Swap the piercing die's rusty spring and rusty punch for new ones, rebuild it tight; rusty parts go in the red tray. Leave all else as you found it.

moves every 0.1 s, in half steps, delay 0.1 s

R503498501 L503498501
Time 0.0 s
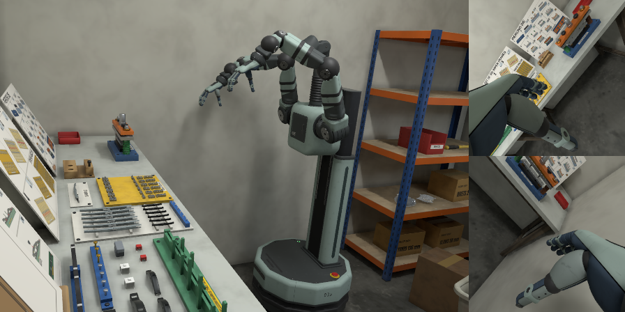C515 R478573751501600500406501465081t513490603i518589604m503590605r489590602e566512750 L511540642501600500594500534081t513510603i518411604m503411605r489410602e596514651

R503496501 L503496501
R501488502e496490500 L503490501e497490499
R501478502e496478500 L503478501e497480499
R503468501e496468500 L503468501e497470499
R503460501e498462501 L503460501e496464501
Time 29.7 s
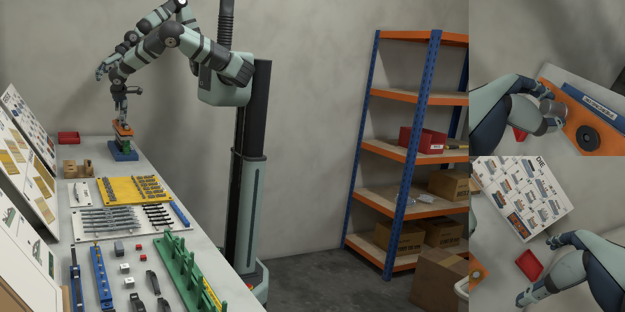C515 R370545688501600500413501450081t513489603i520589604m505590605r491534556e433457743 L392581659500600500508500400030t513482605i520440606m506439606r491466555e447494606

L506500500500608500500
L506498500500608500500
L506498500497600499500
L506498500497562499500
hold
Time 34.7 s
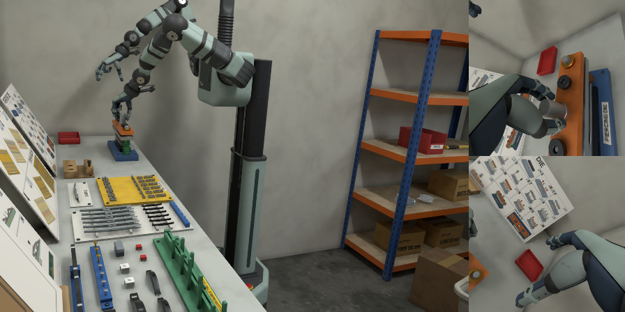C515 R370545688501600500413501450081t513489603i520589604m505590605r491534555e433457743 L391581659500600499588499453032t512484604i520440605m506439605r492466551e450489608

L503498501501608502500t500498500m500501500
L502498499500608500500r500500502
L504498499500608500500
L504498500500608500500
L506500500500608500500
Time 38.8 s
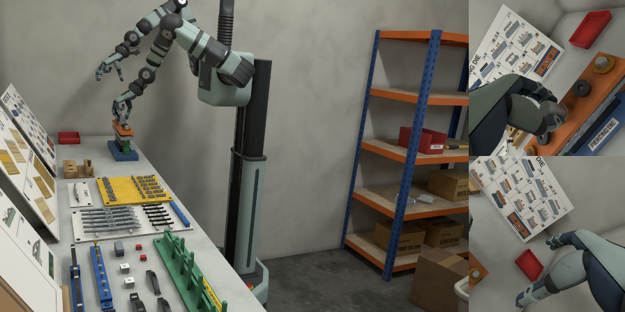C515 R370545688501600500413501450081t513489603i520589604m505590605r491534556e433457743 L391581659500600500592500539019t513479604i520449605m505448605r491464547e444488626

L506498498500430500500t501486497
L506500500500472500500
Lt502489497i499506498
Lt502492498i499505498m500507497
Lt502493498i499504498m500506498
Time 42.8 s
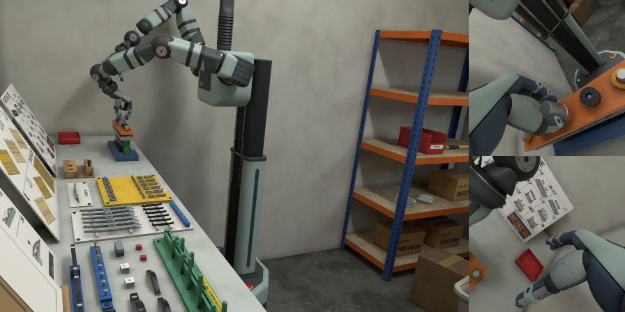C515 R370545688501600500413501450081t513489603i520589604m505590605r491534556e434457743 L392581660500600500421500438021t513481605i520448605m505447605r492466555e437505629

L502500499500460500500t500489497
L502498499500416500500t501489498i499507498m499505498
L500498500503394501500t501489498m499506498r500500498
L500498500503390501500t502488498r500500498e539472406
L498498501500390500500t502486496i499508497m500507497r500500498
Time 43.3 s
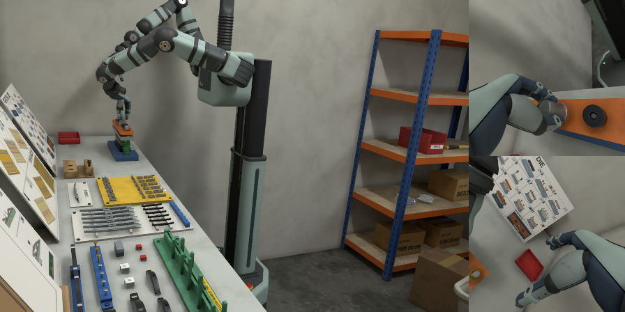C515 R370545688501600500413501450081t513489603i520589604m505590605r491534555e434457743 L392581660500600500482500402018t512479605i520449606m505447605r492466551e443498612

L497498499500390500500t503485496r500500498
L497498499501390502500r500499498
L497498499501390502500r500499498
L497498499501390502500i498509497r500499498
L499498498500390500500e495482526
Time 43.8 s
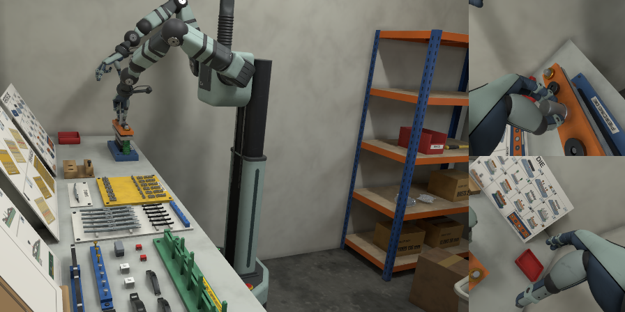C515 R370545688501600500413501450081t513489603i520589604m505590605r491534556e434457743 L391581660500600500567499426018t513478604i521449605m505447605r492465548e451493602

L499498498500392500500
L499500498501392502500
L499500498501392502500
L501498497500390500500
L501498497500390500500
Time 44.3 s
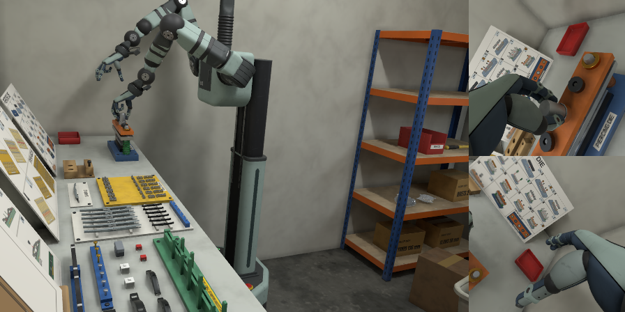C515 R370545688501600500413501450081t513489603i520589604m505590605r491534556e433457743 L391581659500600500598500517018t513479604i520449605m505447605r492465547e446488618

L501500497500392500500
L504498499501424502500
L504498499500468500500
L504500499500492500500
hold
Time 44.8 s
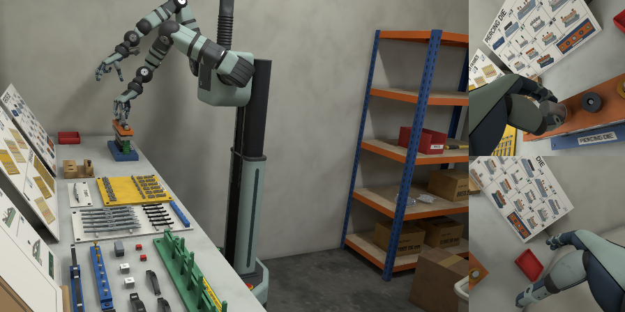C515 R370545688501600500413501450081t513489603i520589604m505590605r491534556e433457742 L391580659499600500568501573018t512479604i520450605m505447605r492465547e441493641

hold
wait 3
L503500501t504485496r500499499
hold
hold
L503500501500502500500t504487497i498507498m500506498
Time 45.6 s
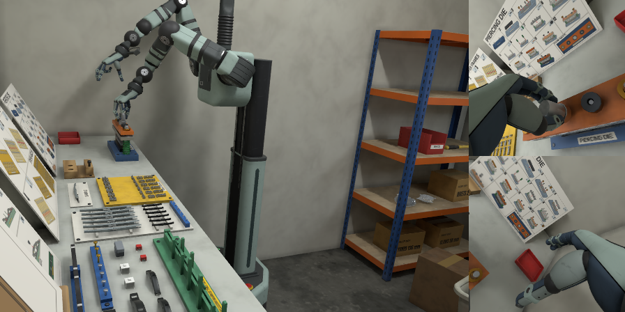C515 R370545688501600500413501450081t513489603i520589604m505590605r491534556e433457743 L391580659499600499568501573018t512479604i520450605m505447605r492464547e441493641

L502500499500504500500t502495499i499503499m500503499
L502500499500510500500t500501500i501500500m500499500
L503500501500524500500i501500500
L503500501500556500500t500501500i500499500m500499500
L502498499500588500500m500499500
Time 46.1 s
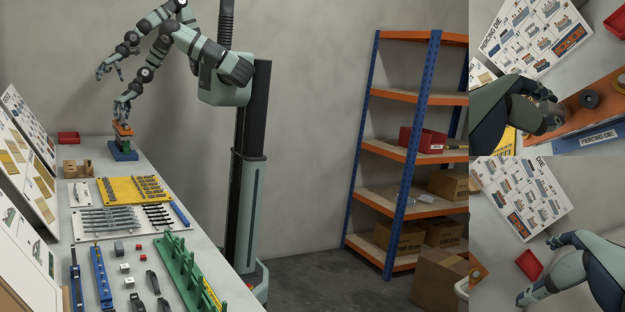C515 R370545688501600500413501450081t513489603i520589604m505590605r491534556e433457743 L390581660500600499578501562021t512480604i521448606m505445605r492464546e441492639

L503498497500604500500t500502500i500497500m500498500
L505498496500606500500t500505500i500494500m500495500r500501502
L504498499500608500500i500492500r500502505
L502498499500608500500t500501500r500502505
L502498499503608501500t500498500r500501505
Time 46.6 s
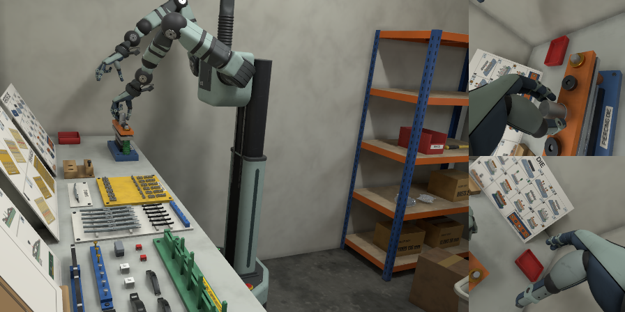C515 R370545688501600500413501450081t513489603i520589604m505590605r491534555e433457743 L391581660500600499592499462032t512485605i520441606m505440605r492466551e450488609

L503498501503608501500t500497500r500500504e509532451
L504498500500608500500r500500503
L504498499500608500500r500500502
L504498499500608500500
L506500500500608500500
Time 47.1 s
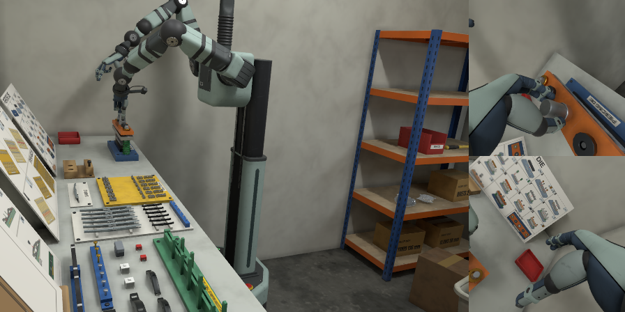C515 R370545688501600500413501450081t513489603i520589604m505590605r491534556e434457743 L391581660500600500527500404030t512482605i520440606m505440605r492466555e449493604

L506500500500608500500
L506500500498606501500
L506498500498606501500
L508498499497600499500
L508498499499562498500
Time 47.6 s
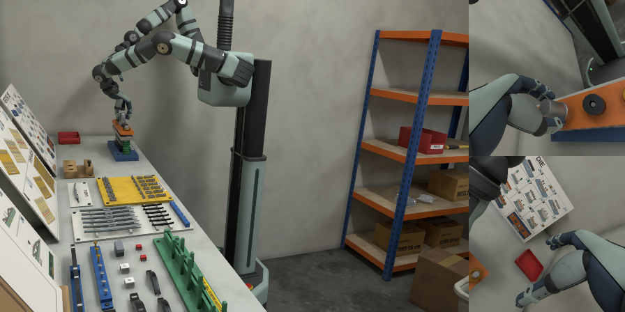C515 R370545688501600500413501450081t513489603i520589604m505590605r491534555e434457743 L392581660499600500434499425030t512482605i520440606m505440605r492466555e439502623

L506498498499522498500
hold
hold
hold
hold
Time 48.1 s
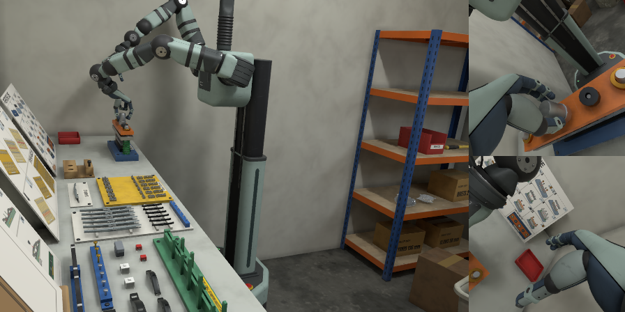C515 R370545688501600500413501450081t513489603i520589604m505590605r491534555e434457743 L392580659500600500421500439030t512482605i520440606m505440605r492466555e437506629

Lt500496500i499505500m500504500
Lt500495500i499506500m500505500
Lt500498500i500506500m500505500
Lt500501500i500506500m500505500
Lt500501500i500506500m500505500
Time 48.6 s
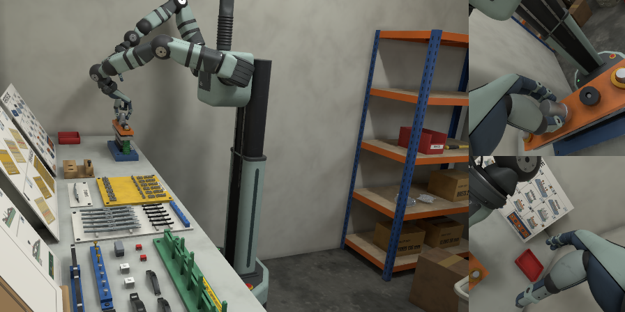C515 R370545688501600500413501450081t513489603i520589604m505590605r491534555e434457743 L392581659500600500421500439023t512480605i520446606m505445605r492466555e437506629

Li500506500m500505500
Lt501495499i500502499m500501499
Lt501489498i499503498m500502498r500500499
Lt501484496i499505497m500505497r500500497
Lt501484496i499507498
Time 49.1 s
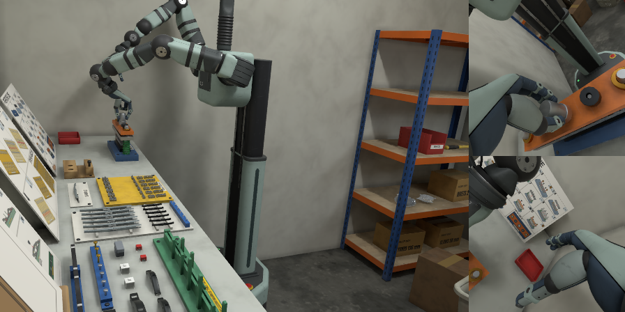C515 R370545688501600500413501450081t513489603i520589604m505590605r491534556e434457743 L392581659500600500421500439019t513479604i520448605m505447605r492466554e437506629

L504498500501476502500i499508497m499507497
L503498501501432502500r500500498
L503498501502400499500r500500498
L500498500502390499500t501490498i498505499m500505499r500500498e536466411
L498498501500390500500t502490498r500500498
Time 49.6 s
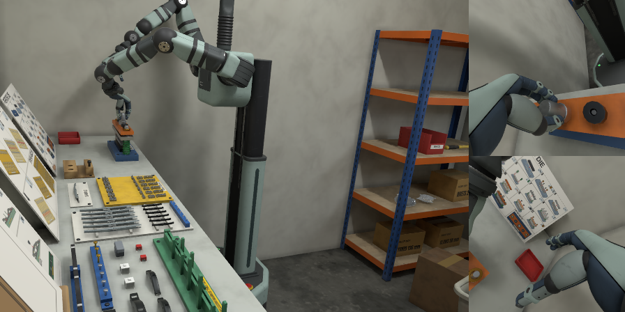C515 R370545688501600500413501450081t513489603i520589604m505590605r491534556e434457743 L392581660500600500464500407018t511479604i521449605m505448605r492466551e440500619

L498496501501390502500t503488497i498506498m500506498r500499498
L497498499501390502500t503487497i499508498r500499498
L497498499501390502500t502485496i499508497m500507497r500499498e528484461
L497498499501390502500
L499498498500390500500r500499499
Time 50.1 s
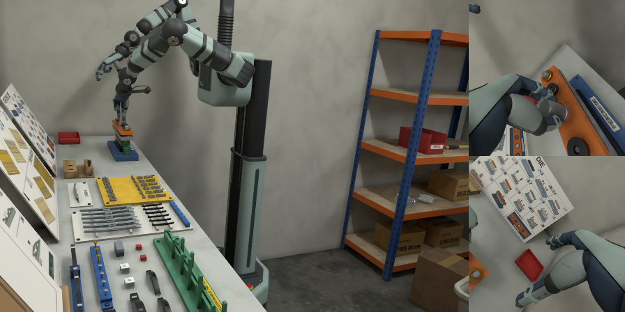C515 R370545688501600500413501450081t513489603i520589604m505590605r491534555e434457743 L391581660500600499569500428018t512479604i521449605m505447605r492465548e451492602

L499498498500390500500
L499498498501392502500
L499498498501394502500
L499498498500392500500e466504607
L499498498500390500500
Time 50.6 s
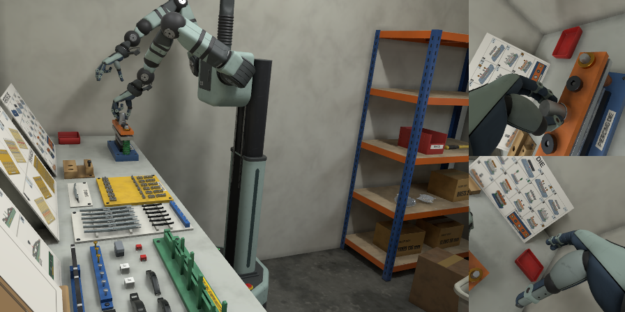C515 R370545688501600500413501450081t513489603i520589604m505590605r491534555e433457743 L391580659500600500598500519018t511479604i521449605m505447605r492464547e445487623

L501498497501388502500
L502498499501408502500t504485496i498507498
L504498499500450500500
L504498499
hold
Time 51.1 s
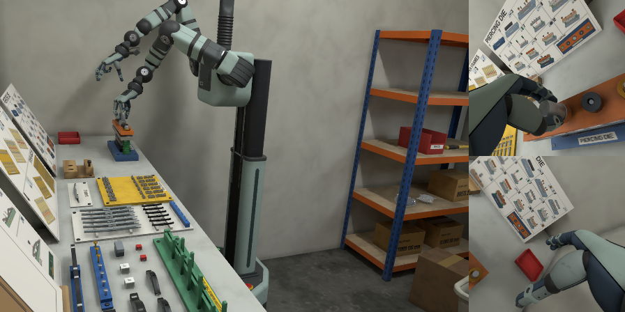C515 R370545688501600500413501450081t513489603i520589604m505590605r491534556e434457743 L391580659500600499568501573018t511479604i520449605m505447605r492464547e441492641

hold
Lt502492499i499504499m500504499
L503498501500504500500t500499500i500501500m500501500
L503498501500512500500t500501500i500499500m500499500
L502498499500524500500
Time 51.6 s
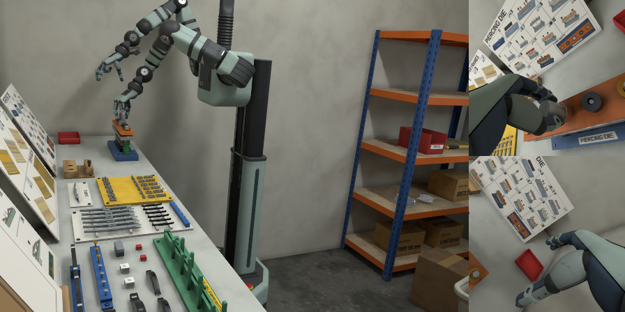C515 R370545688501600500413501450081t513489603i520589604m505590605r491534556e434457743 L391580659500600499571501570021t511480605i520448606m505446606r492464547e441492640

L502498499500556500500t500501500i500499500m500499500
L502500499500588500500i500499500m500499500
L504498499500604500500t500504500i500496500m500495500e525484386
L506498498502608499500i500493500m500494500r500501504
L504500499502608499500t501503500
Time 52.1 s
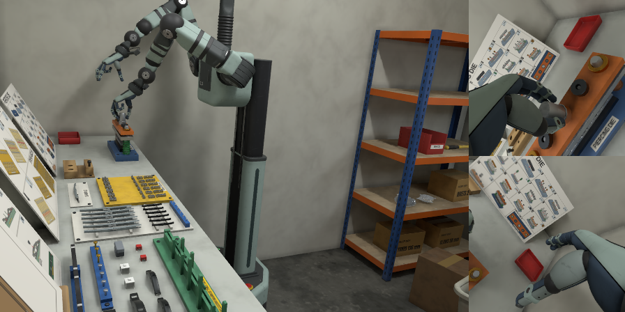C515 R370545688501600500413501450081t513489603i520589604m505590605r491534555e434457743 L391580660500600499600500501029t512484605i520444606m505442606r492464548e447487617

L504500499500608500500t501499500m500498500r500501504
L503498501501608502500t501498500r500501504
L503498503501608502500t500497500r500501504
L504500500500608500500t500498500
L504498499500608500500r500500502
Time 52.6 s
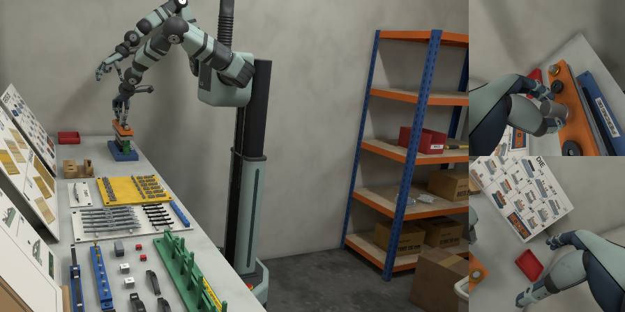C515 R370545688501600500413501450081t513489603i520589604m505590605r491534556e434457743 L391580660500600499563499422030t512482605i520440606m505440606r492466554e451491603

L504500500500608500500
L506500500500608500500
L506500500499608498500
L506498500499606498500
L508500499499606498500
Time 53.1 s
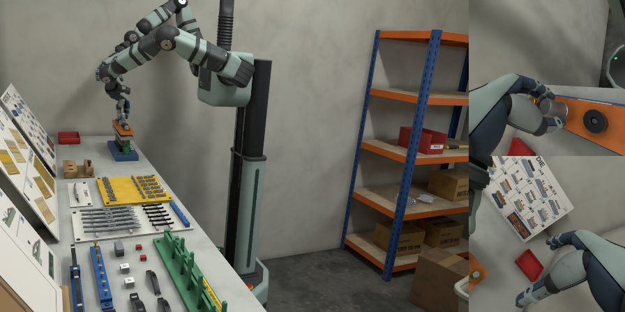C515 R370545688501600500413501450081t513489603i520589604m505590605r491534556e434457743 L391580660499600500467500405029t512482605i520440606m505440606r492466555e443498614

L508500499498600501500
L506498500500562500500
L506498498500522500500
hold
L506498498
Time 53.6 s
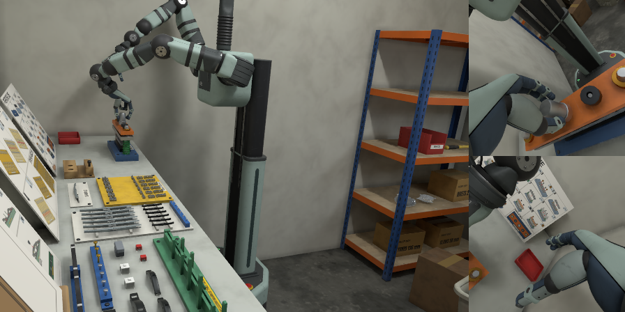C515 R370545688501600500413501450081t513489603i520589604m505590605r491534556e434457743 L392580660499600500421500439029t512482605i520440606m505440606r492466555e437506629

hold
hold
hold
hold
hold
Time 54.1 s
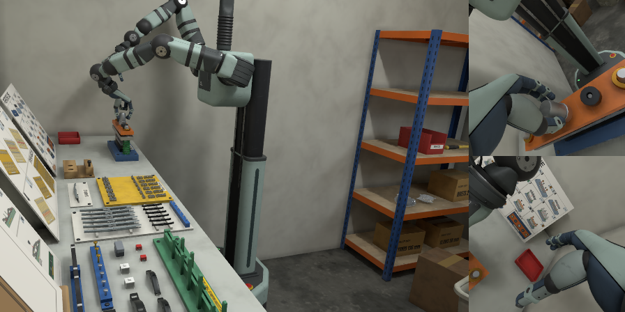C515 R370545688501600500413501450081t513489603i520589604m505590605r491534555e434457743 L392580660499600500421500439029t512482605i520440606m505440606r492466555e437505629

hold
Li500505500m500504500
Li500506500m500506500
Li500507500m500506500
Li500507500m500506500
Li500507500m500506500
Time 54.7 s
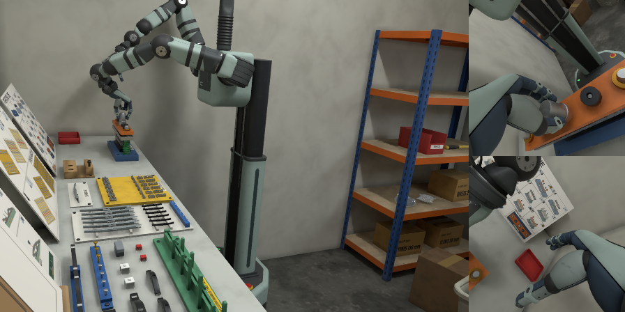C515 R370545688501600500413501450081t513489603i520589604m505590605r491534555e434457743 L392580660499600500421500439023t512482605i520447606m505446606r492466555e437505629

Lm500506500
Lt500496500i499503499m500502499
Lt501489498i499505498m500503498r500500499
Lt502484496i498507497m500505496r500500497
Lt502484496i498508497m500507497
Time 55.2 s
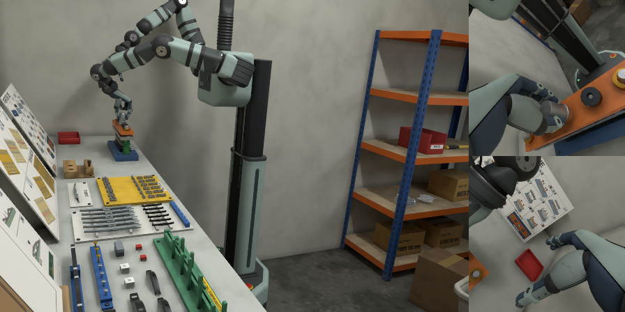C515 R370545688501600500413501450081t513489603i520589604m505590605r491534556e434457743 L392580660500600500421500439019t512480605i520449606m505449606r492466554e437506629

L502498499500476500500i498509497
L503498501500432500500m499507497r500500498
L502498499500400500500r500500498
L500496500503390501500r500500498e537466407
L500496500503390501500
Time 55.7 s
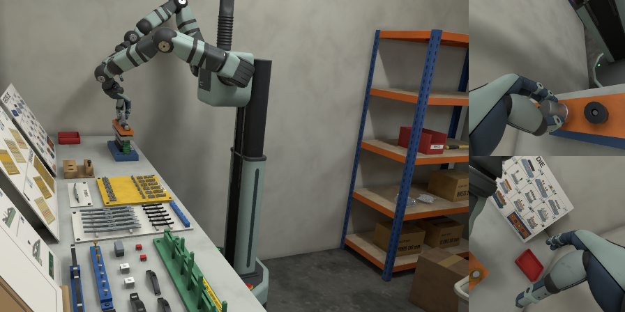C515 R370545688501600500413501450081t513489603i520589604m505590605r491534556e434457743 L392580660500600499464499407018t512480604i520449606m505449605r492466551e440500620

L500496500500390500500r500500498
L500496500500390500500
L499496498501390502500
L499496498501390502500r500499498
L499496498500390500500e501482515
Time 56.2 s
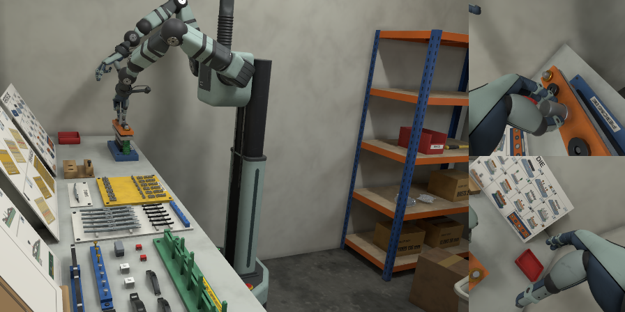C515 R370545688501600500413501450081t513489603i520589604m505590605r491534556e434457743 L391580660500600499569499428018t512480604i520449606m505448605r492466549e451492602

L500498500500392500500
L502498499501394502500
L502498499501394502500r500499499
L502498499500390500500
L503496501500388500500
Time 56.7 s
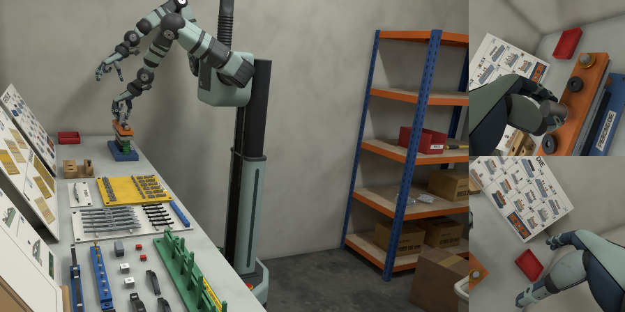C515 R370545688501600500413501450081t513489603i520589604m505590605r491534555e434457743 L391580659500600500600500509018t512480604i520449606m505449605r492464547e447488616

L503498501500388500500
L503498501500410500500
L505496502498452501500
hold
hold
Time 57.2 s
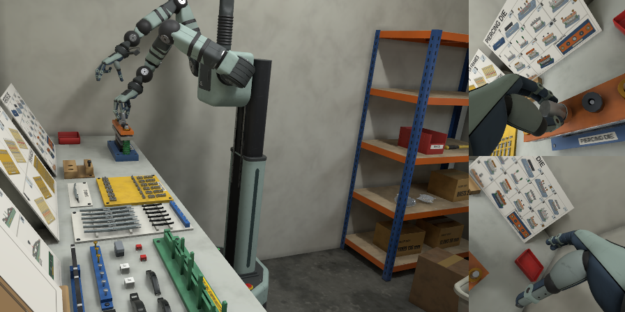C515 R370545688501600500413501450081t513489603i520589604m505590605r491534555e434457743 L391580659499600499568501573018t511480604i520449606m505448605r492464547e441492641

hold
L503498503t502492498i499505498m500504498
L503498503502504499500t500499500i500501500m500501500
L503498503502510499500t500501500i500499500m500499500
L503498501500524500500
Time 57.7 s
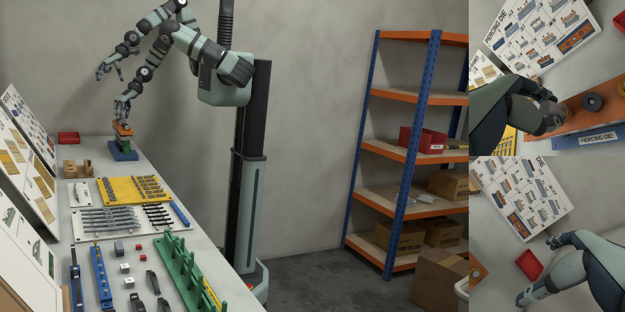C515 R370545688501600500413501450081t513489603i520589604m505590605r491534556e434457743 L391580659499600500570501572020t511480604i520448606m505447606r492464547e441492641

L503498501499558498500t500501500i500500499m500500499
L503498501499590498500t500501500i500499500m500500499
L504498499500604500500t500505500i500496500m500496500
L504500499501606502500t501504500i500492500m500493500r500501504
L504500499501606502500r500502505
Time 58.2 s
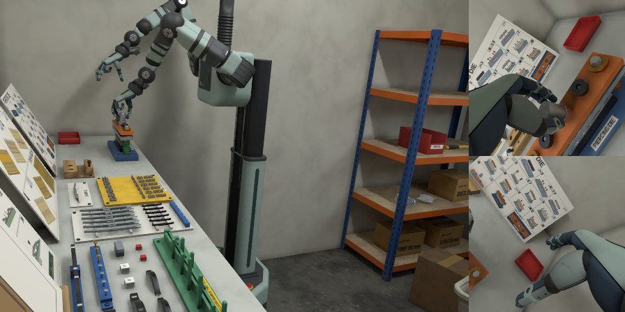C515 R370545688501600500413501450081t513489603i520589604m505590605r491534556e434457743 L391580660500600499599500510026t511483604i520445606m505444606r492464547e445486624

L504498500500608500500t501499500m501497499r500502506
L503498501500608500500t501498500m501500500r500501505
L503500501500608500500t501497500
L504500499500608500500r500500502e492534479
L504500499500608500500
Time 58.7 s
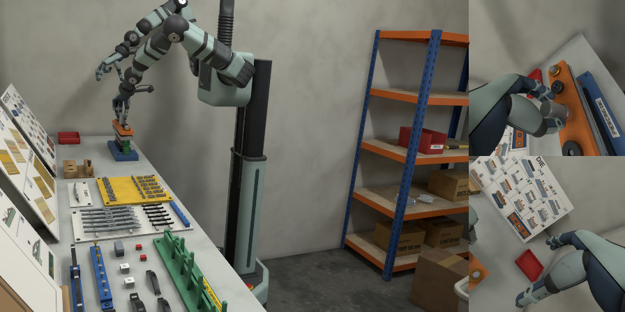C515 R370545688501600500413501450081t513489603i520589604m505590605r491534556e434457743 L391580660500600499563499422030t512483604i520440606m506440605r492466554e451490604

L504500499500608500500r500500501
L504500500500608500500
L507500502499608498500
L507500502497608499500
L506500500498606501500
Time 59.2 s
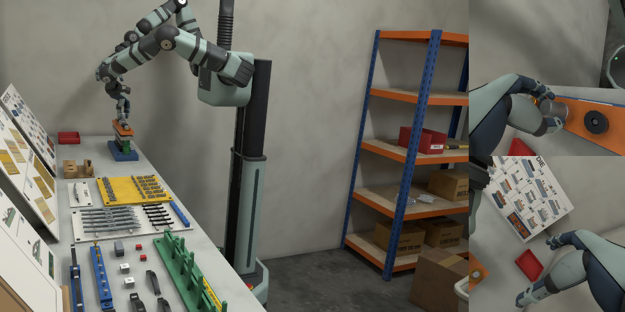C515 R370545688501600500413501450081t513489603i520589604m505590605r491534556e434457743 L392580660500600500467500405030t512482604i520440606m506440606r492466555e443497614

L508498499500598500500
L507496497499562498500
L506498498499522498500
hold
L506500498500500500500
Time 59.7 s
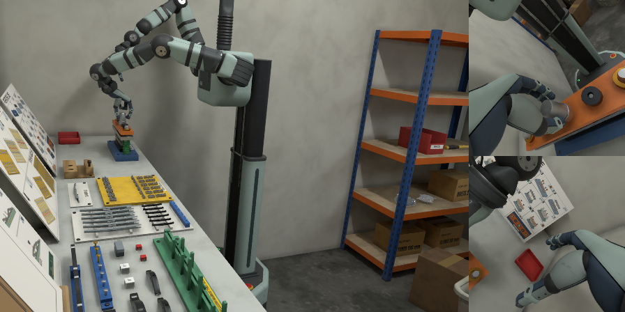C515 R370545688501600500413501450081t513489603i520589604m505590605r491534556e434457743 L392580660500600500421500439030t512482604i520440606m506440606r492466555e437505629

Lt500498500i500504500m500502500
Lt500495500i500507500m500506500
Lt500498500i500507500
Lt500501500i500507500m500506500
Lt500501500i500507500m500506500
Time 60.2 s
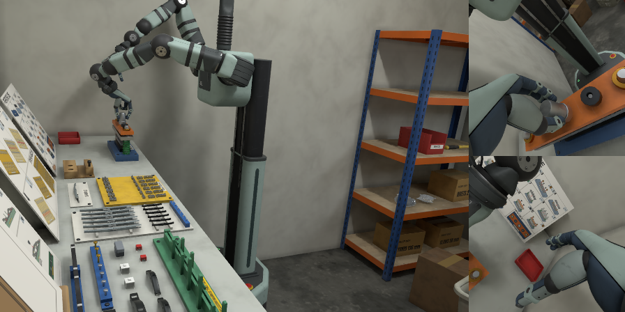C515 R370545688501600500413501450081t513489603i520589604m505590605r491534556e434457743 L392580660500600500421500439023t513481605i520446606m506445606r492466555e437505629

L504498499i500507500m500506500
Li499502499m500506500
Lt500493499i499505498m499502498
Lt501487497i498507497m499504497r500500498
Lt501482496i498509497m499506496
